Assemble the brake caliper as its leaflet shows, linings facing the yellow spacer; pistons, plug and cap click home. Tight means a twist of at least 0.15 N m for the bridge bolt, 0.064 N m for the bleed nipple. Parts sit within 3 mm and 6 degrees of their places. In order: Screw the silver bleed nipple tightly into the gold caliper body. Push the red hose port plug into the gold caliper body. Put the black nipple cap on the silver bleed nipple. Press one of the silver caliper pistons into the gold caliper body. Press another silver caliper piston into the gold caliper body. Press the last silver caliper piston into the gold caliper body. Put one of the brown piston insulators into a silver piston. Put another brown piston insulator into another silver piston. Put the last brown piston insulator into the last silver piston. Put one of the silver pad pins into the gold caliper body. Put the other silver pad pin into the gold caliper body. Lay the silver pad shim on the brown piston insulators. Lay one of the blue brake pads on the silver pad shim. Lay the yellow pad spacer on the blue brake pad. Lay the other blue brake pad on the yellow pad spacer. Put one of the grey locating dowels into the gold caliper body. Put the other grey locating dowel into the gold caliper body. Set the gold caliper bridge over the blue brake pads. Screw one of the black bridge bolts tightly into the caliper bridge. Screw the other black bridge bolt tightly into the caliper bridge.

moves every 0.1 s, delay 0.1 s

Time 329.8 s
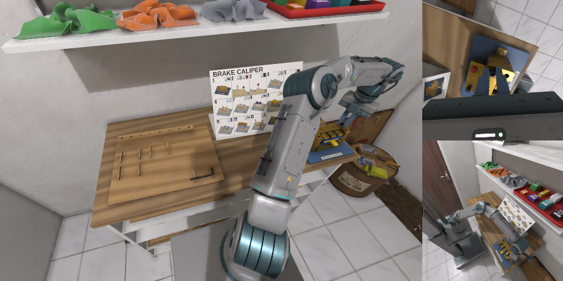C549 R641627380500600502555502417012e562560340 E485549

R500502499499558502500e495512510
R500502499499558501500
R500502499499559501500
R500502499499559501500
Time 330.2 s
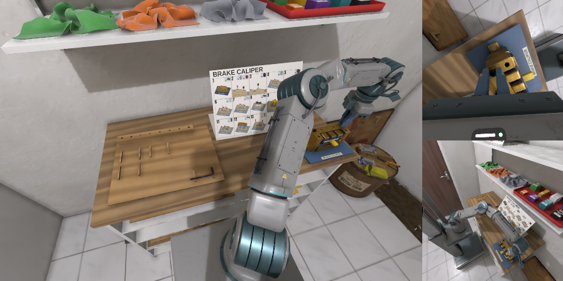C549 R641627380500600502476502403012e560564344 E485549

R500502499499559502500e496512508
R500502499499559502500
R500502499499558501500
R500502499499558501500e497512508
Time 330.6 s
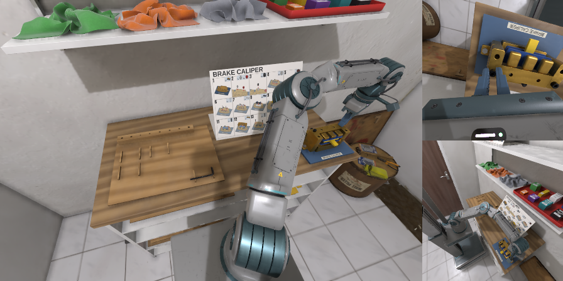C549 R641627380499600502412500453012e559568347 E485549

R500502499499555501510
R500502499499536501500
hold
R500500500500503500500
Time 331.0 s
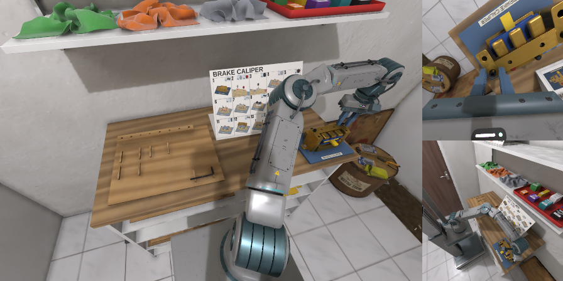C549 R641627380500600502403499523022e558572349 E485549

hold
hold
hold
R500499500500477500500
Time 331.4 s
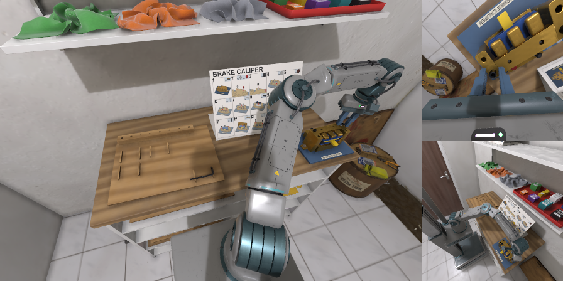C549 R641627380500600502403499524022e558572349 E485549

R500499500500455499500e502494496
R500499500500444499500
R499500500500444499500
R500500500501444499500e502491494
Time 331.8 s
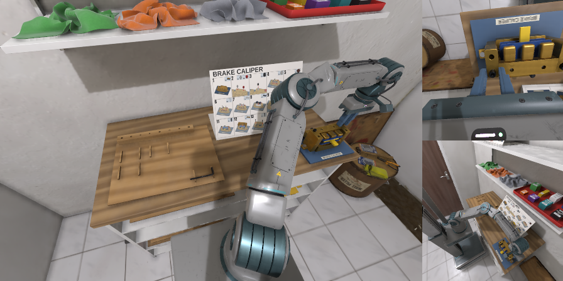C549 R641627380500600501411500455022e559568347 E485549

R500499499501444499500
R500500500500444499500
R500499500500444499500
R500499500500444499500e504492493
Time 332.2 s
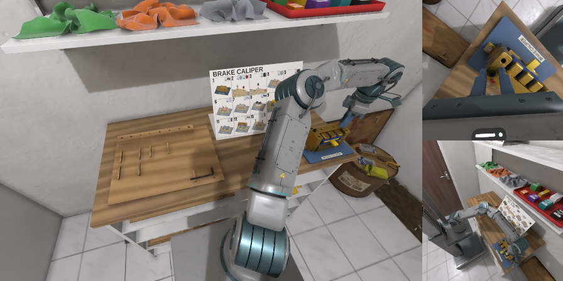C549 R641627380500600502461501408022e560565345 E485549

R500499500501443499500
R499500500501443499500
R500499500501444499500e504492493
R500499500500444499500
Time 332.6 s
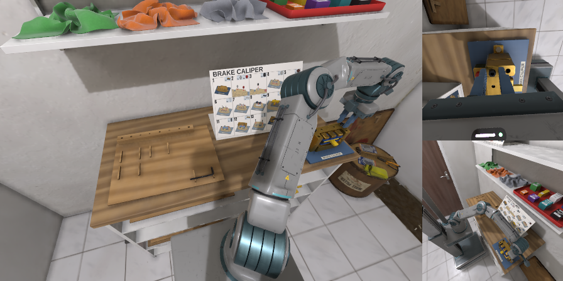C549 R640627380500600502540502408022e562561341 E485549

R500500500500444499500
R500499500500444499500
R500499499501444499500
R500499501501444499500e505493492
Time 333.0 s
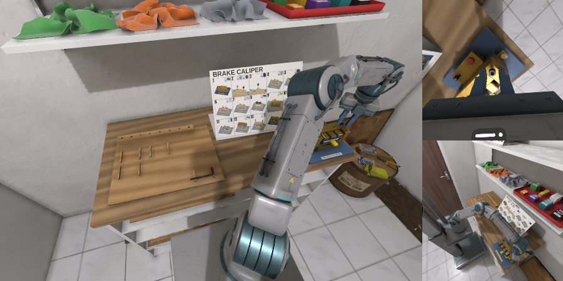C549 R641627380499600501594501465022e564558338 E485549

R500500500501444499500
R499500500500444498500
R500499499500444498500
R500499500501444499500
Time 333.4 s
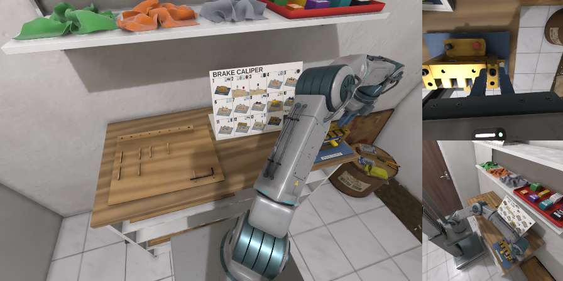C549 R641627380500600502590500543022e566555334 E485549

R500499500501444499500e507496492
R500500500500443499500
R499500501500443499500
R500499500501444499500
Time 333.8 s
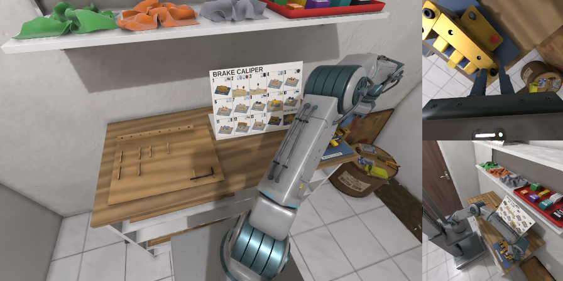C549 R641627380499600501531499595022e569553331 E485549

R500499499501448499500
R500499500501466499500
R500500501
R500500500500498500500
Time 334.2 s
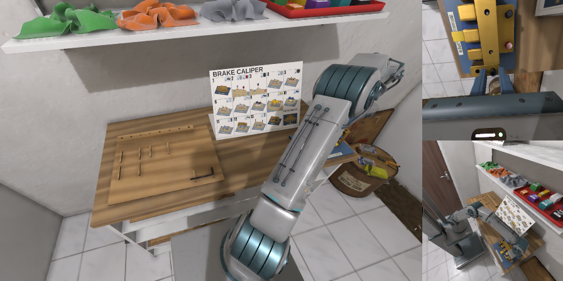C549 R641626380500600502472498596022e572552327 E485549

R499500500500500500478
hold
hold
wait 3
R500500500500523501500
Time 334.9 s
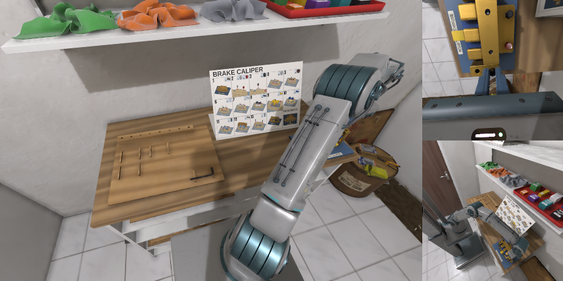C549 R641626380500600502471498596011e572552327 E485549

R500500500499546501500e492504510
R500500499499557501500
R500500499499558501500
R500500499499558501500
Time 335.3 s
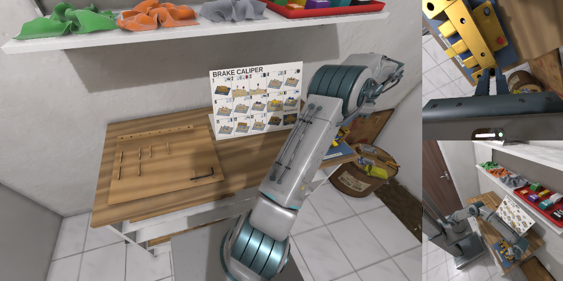C549 R641626380500600502522498597011e570553329 E485549

R500500499499558502500e492507511
R500500499499558502500
R500500499499558501500
R500501499499558501500
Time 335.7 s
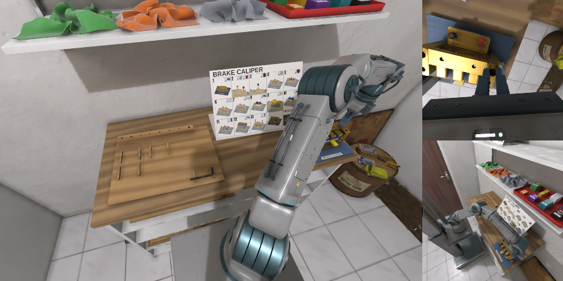C549 R641627380499600502587499549011e567555334 E485549

R500501499499558502500
R500501499499558502500e494510511
R500501499499558502500
R499501499499558501500
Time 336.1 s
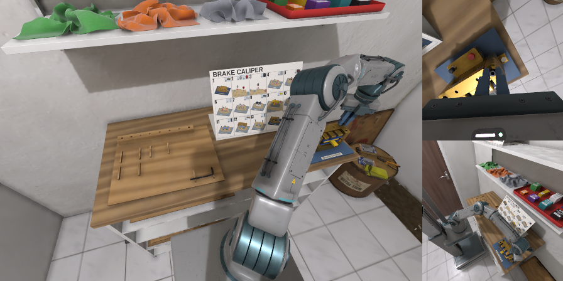C549 R641626381500600502595501469011e564558337 E485549

R499501499499558502500
R499501499499558502500e495511511
R499501499499558502500
R499501499499558502500
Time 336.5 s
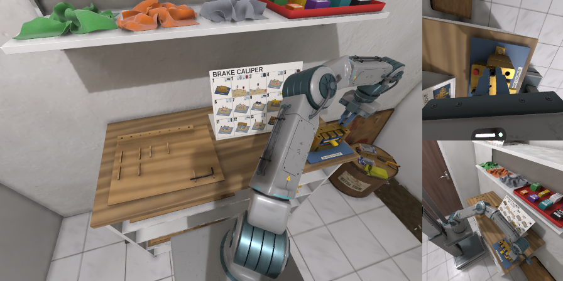C549 R641626380500600502531502405011e561562342 E485549

R499501499499558502500
R499501499499558502500e496512509
R500501499499558501500
R500501499499558501500
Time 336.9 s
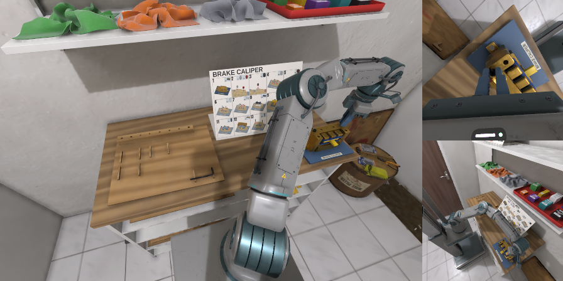C549 R641626380500600502460502408011e560565345 E485549

R500501499499558501500
R500501499500558501500e497511508
R500501499500558501500
R500501499499558502500
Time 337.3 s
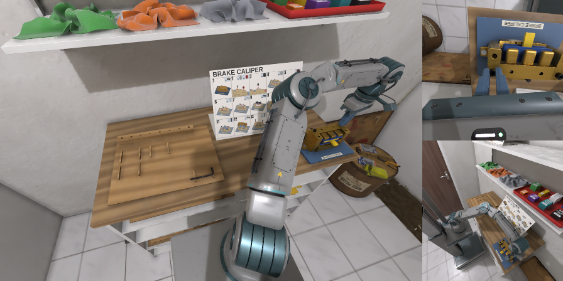C549 R641626380500600502403500478011e558570348 E485549

R500501500499554502512e500511506
R500501500499535501500
hold
R500500499500502500500
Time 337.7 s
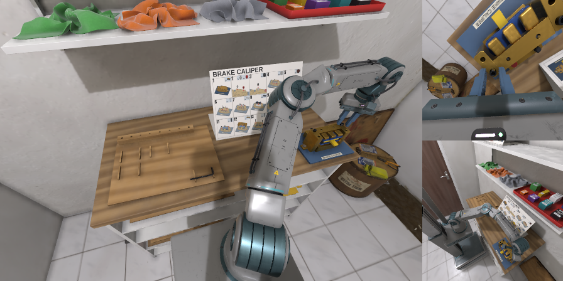C549 R641627380500600502408499538023e558573350 E485549

hold
hold
hold
R500499500500478500500
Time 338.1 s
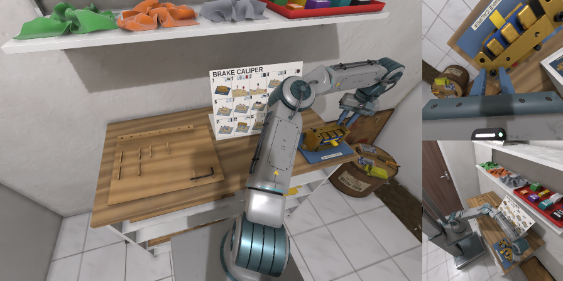C549 R641627380500600502408499539023e558573350 E485549

R500499500500455499500
R500500500501444499500e501492495
R499500500501444499500
R499500500500444499500
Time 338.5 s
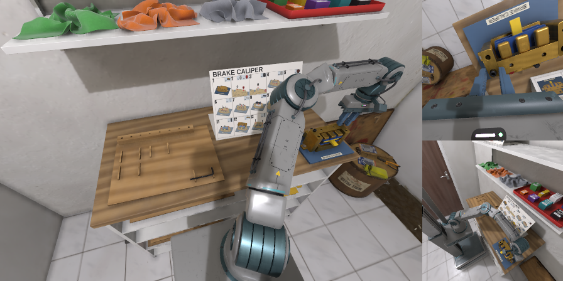C549 R641627380500600502401500489023e559570349 E485549

R500499500500444499500
R500499500501443499500e503492494
R500500500501443499500
R500500500500444499500
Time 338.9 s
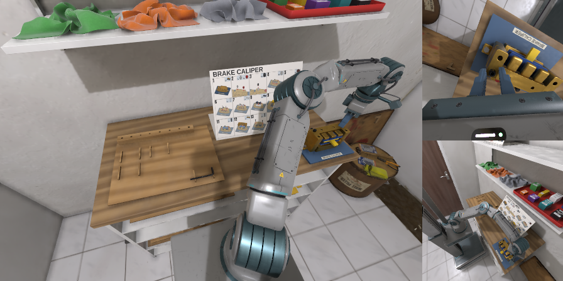C549 R641627380499600502447501415023e560565345 E485549

R500499500500444499500
R500499500501444499500
R499500500501444499500e503492493
R500500500501444499500
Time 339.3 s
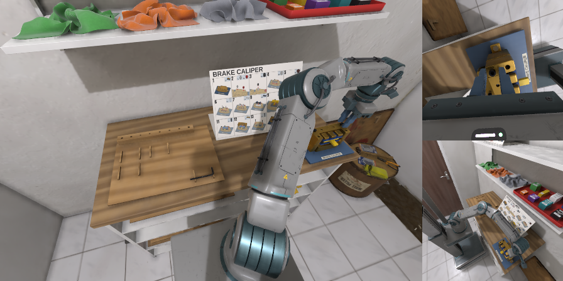C549 R641627380499600502515502401023e561562342 E485549

R500500500500444499500
R500499500500444499500
R500499500500444498500
R500500500501444499500e504494493
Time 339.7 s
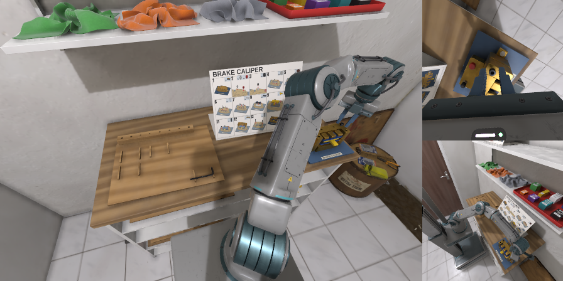C549 R641626380499600502581502442023e563559339 E485549

R500500500501444499500
R500500500500443499500
R500499500500443499500
R500499500501444499500
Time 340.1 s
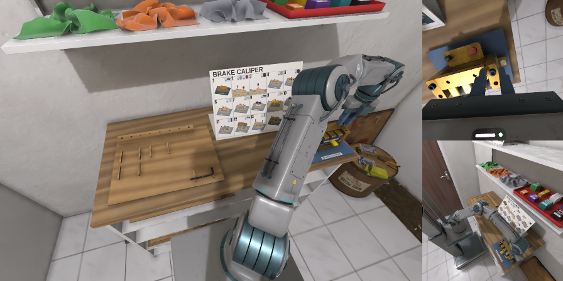C549 R641627380499600501598500519023e566556335 E485549

R500500500501444499500
R500500500501444499500e505495492
R500500499501444499500
R499500500500444499500
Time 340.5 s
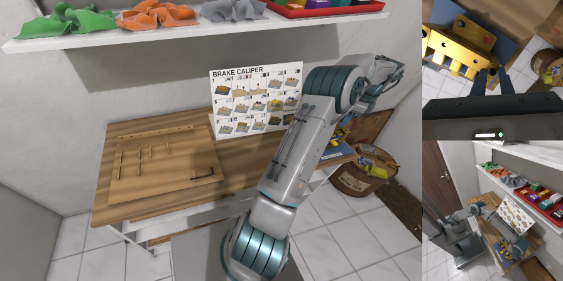C549 R641626380499600502554499584023e569554331 E485549

R500499500501448498500
R500499501501466499500
hold
R500500500500498500500
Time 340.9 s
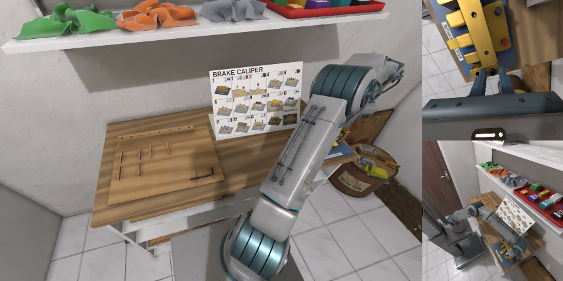C549 R641626380500600502489498599023e571552328 E485549

R500500499500500500478
hold
R500500500
hold
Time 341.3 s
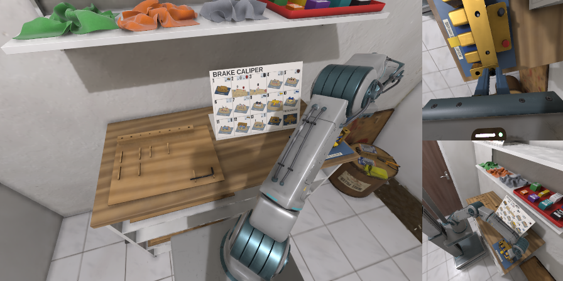C549 R641626380499600502487498599011e571552328 E485549

hold
hold
R500500500499523500500
R500500500499546501500e492505510
R500501499499557501500
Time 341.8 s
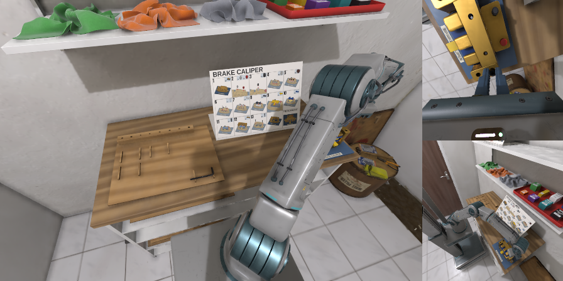C549 R641626380500600502508498600011e571552328 E485549

R500501499499558501500
R500501499499558501500
R500501499499558502500
R500501499499558502500e493508511
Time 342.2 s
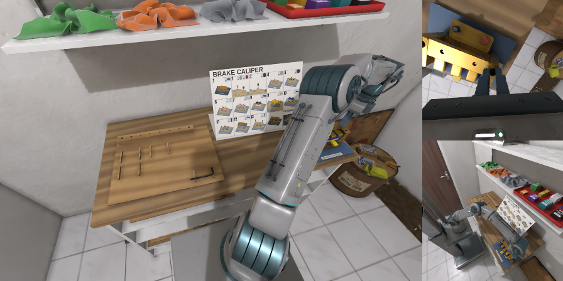C549 R641626380500600502585499553011e567555333 E485549

R500501499499558502500
R500501499499558501500
R500501499499558501500
R500501499499558502500e494510511
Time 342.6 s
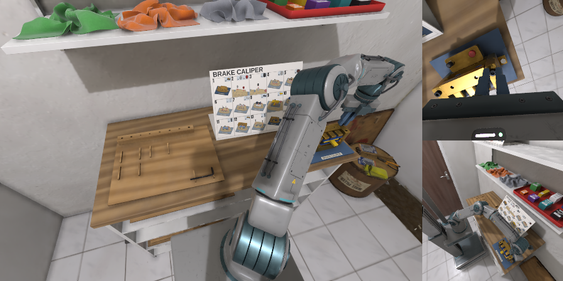C549 R641626381500600502599500483010e565557336 E485549

R499501499499558502500
R499501499499558502500
R499501499499558502500
R499501499499558502500e495511510
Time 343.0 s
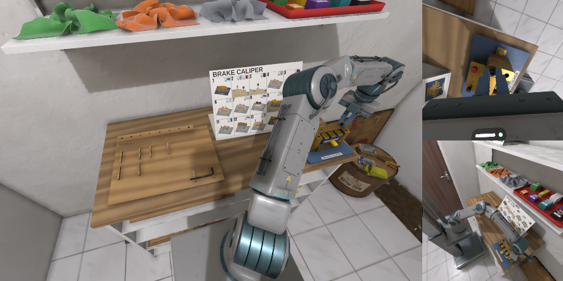C549 R641626380500600502554502416011e562560340 E485549

R499501499499558502500
R499501499499558502500
R499501499499558501500
R499501499499558501500e496511509
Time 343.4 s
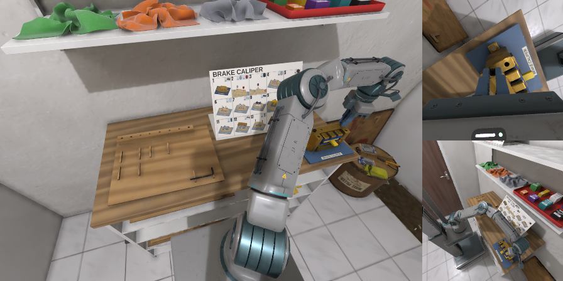C549 R641627380500600502474502403011e561564344 E485549

R499501499500558501500
R499501499499557502500
R500501499499558502500e498512507
R500501499499558502500
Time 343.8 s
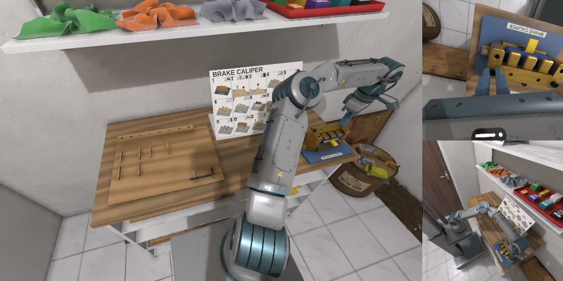C549 R641626380499600502407500463011e559569348 E485549

R500501500499558501500
R500501500499558501500e498511507
R500501500499554501512
R500501500500535501500
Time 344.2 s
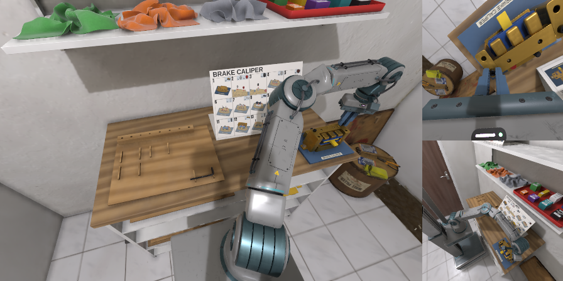C549 R641627380500600502409499542019e558573350 E485549

R500501500500514500500
hold
hold
hold
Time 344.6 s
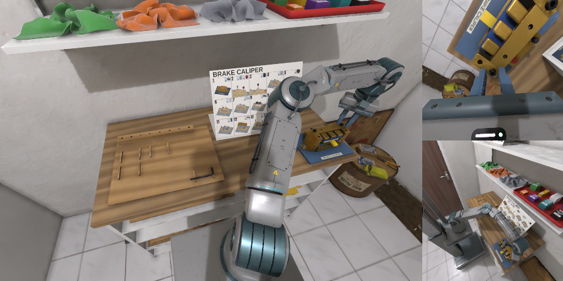C549 R641627380500600502415499553023e558573350 E485549

R500500500500477500500
R500500500500455500500e502495496
R500499499501444499500
R500500500501444499500
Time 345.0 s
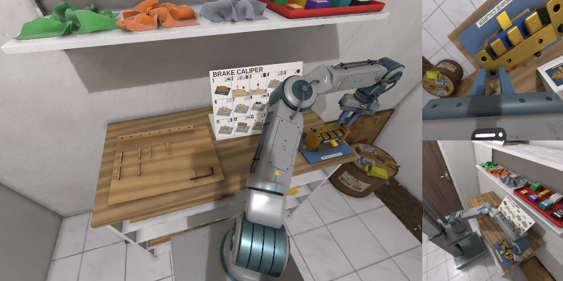C549 R641627380499600501401499515023e558572350 E485549

R500499500501444499500e502492494
R500500500500444499500
R500500500500444499500
R500499500501444499500
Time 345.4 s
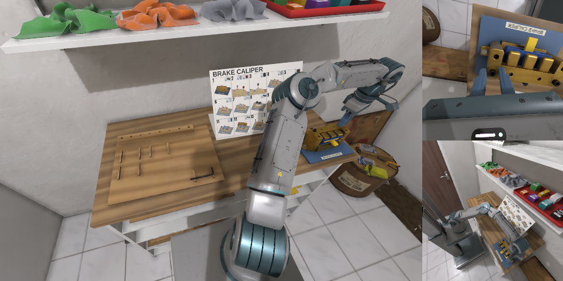C549 R641627380499600501427501432023e560567346 E485549

R500500499501444499500e502491494
R500500500500443499500
R499500500500443499500
R500499500501444499500
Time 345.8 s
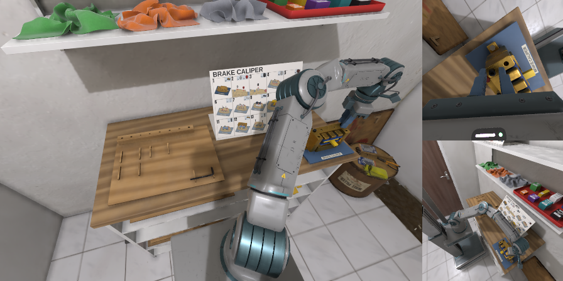C549 R641627380499600501489501401023e560565344 E485549

R500499499501444499500e503492492
R500500501501444499500
R500500500500444499500
R500499500500444499500
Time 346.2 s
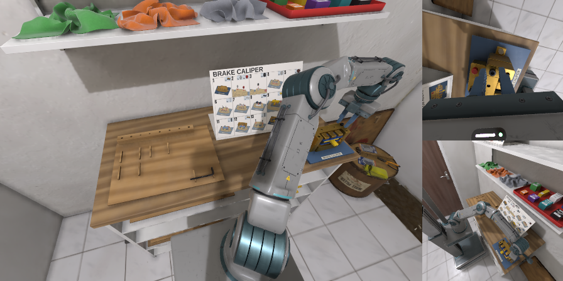C549 R641627380499600502564502423023e562561341 E485549

R500499500501444498500
R500500500501444499500e504493493
R500500499500444499500
R500501500500444499500
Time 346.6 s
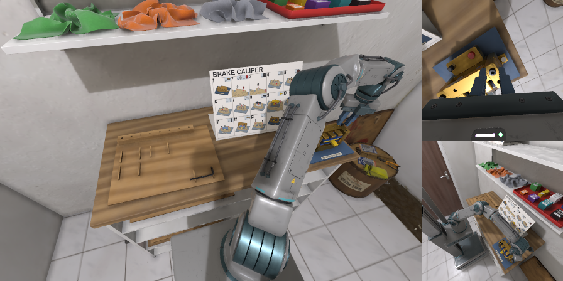C549 R641627380499600502600501493023e565558337 E485549

R499500500501444499500
R500499500501444499500
R500499500501443499500e505496492
R500500500501443499500
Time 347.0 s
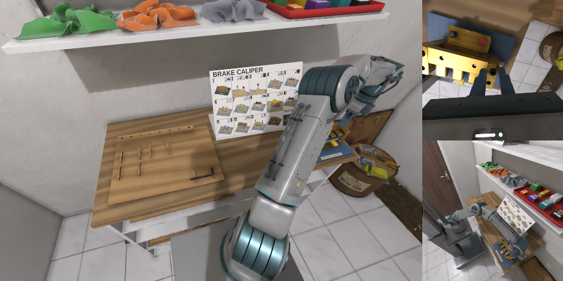C549 R641627380499600502574500567023e568555333 E485549

R499500500501444499500
R500499500500448498500
R500499500500466499500
hold
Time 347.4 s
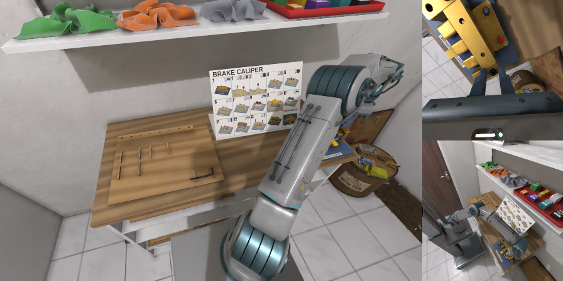C549 R641627380500600501508499600023e570553330 E485549

hold
R500500500500500500478
hold
hold
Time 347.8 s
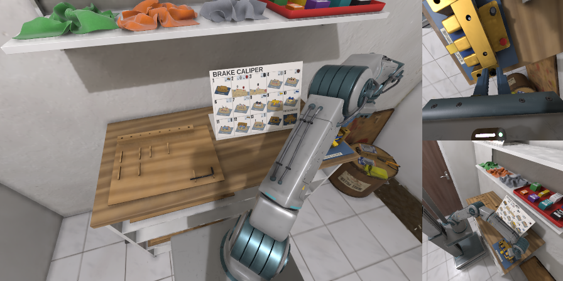C549 R641627380499600501502499600011e571553329 E485549

hold
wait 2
R500501499500523500500
R500501499500546501500
R500501499499558501500
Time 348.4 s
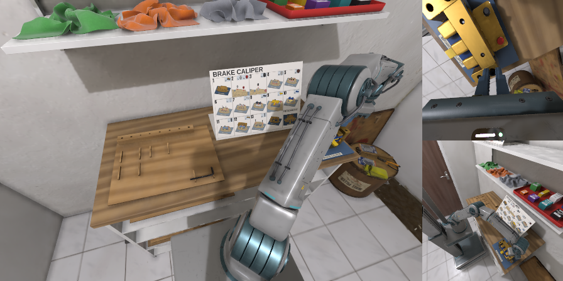C549 R641627380499600502533498594011e570553330 E485549

R500501499499559501500e491507512
R500501499499559501500
R500501499499558501500
R500501499499558502500
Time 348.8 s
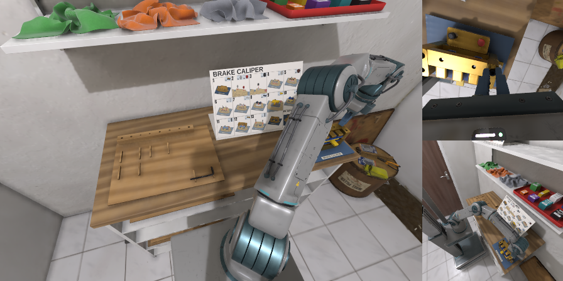C549 R641626381500600502592499540011e566555334 E485549

R500501499499559502500e494509512
R500501499499559502500
R500501499499559502500
R499501499499558502500
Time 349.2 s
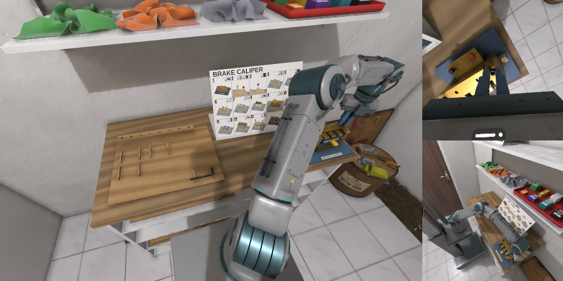C549 R641627381500600502591501458011e564558338 E485549

R499501499499558502500e494510511
R499501499499558502500
R499501499499559502500
R499501499499559501500
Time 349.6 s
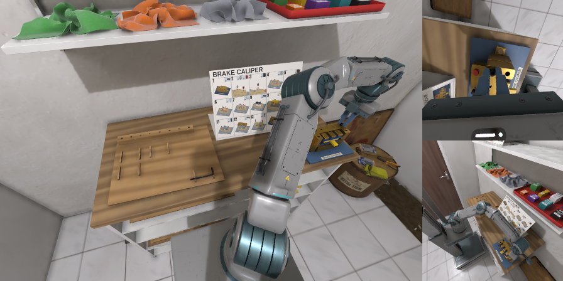C549 R641627380500600502541502409011e562561341 E485549

R499501499499558501500e495512510
R499501499499558502500
R499501499499558502500
R499501499499558502500
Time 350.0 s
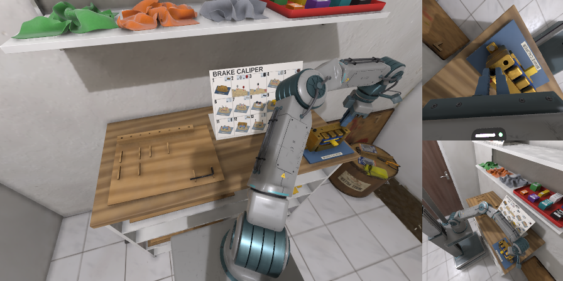C549 R641626380500600502460502408011e560565344 E485549

R499501499499559501500e496512510
R499501500499559501500
R499501500499558501500
R500501500499558501500
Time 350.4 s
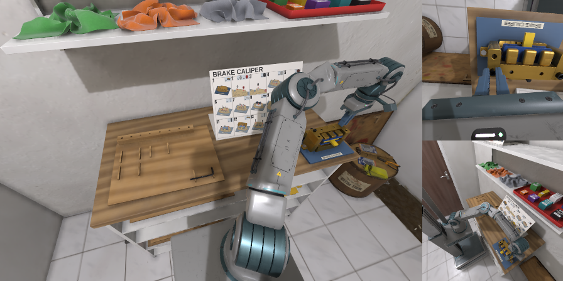C549 R641627380500600502405500468010e559569348 E485549

R500501500499558502500e499512506
R500501500500558502500
R500501500500554501512
R500501500499535500500
